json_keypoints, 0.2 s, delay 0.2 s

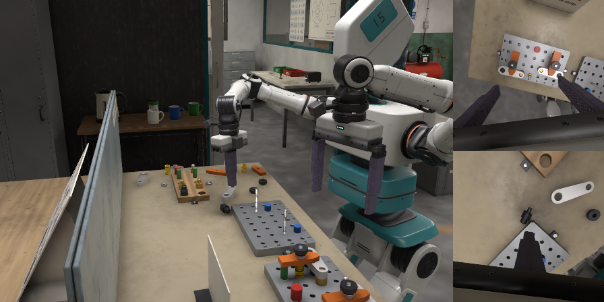R 486 -172 964, -3 8 -100, -93 -36 0, 0. L 499 361 1126, 0 0 -100, 17 -99 0, 128. Base. Camera 1066 963 1476, -42 -86 -30, -90 44 0
{"right": {"points": [489.4, -180.9, 1083.9, 495.5, -168.0, 964.3, 476.8, -175.1, 964.3]}, "left": {"points": [499.1, 360.9, 1246.4, 511.6, 287.9, 1126.4, 486.6, 433.8, 1126.3]}, "base": [0.0, 0.0, 0.000]}

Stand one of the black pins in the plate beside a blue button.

{"right": {"points": [506.5, -238.4, 1034.8, 535.9, -197.3, 921.6, 474.0, -199.8, 921.6]}, "left": {"points": [499.2, 360.3, 1246.5, 511.7, 287.4, 1126.5, 486.8, 433.3, 1126.5]}, "base": [-0.2, -0.1, 0.000]}
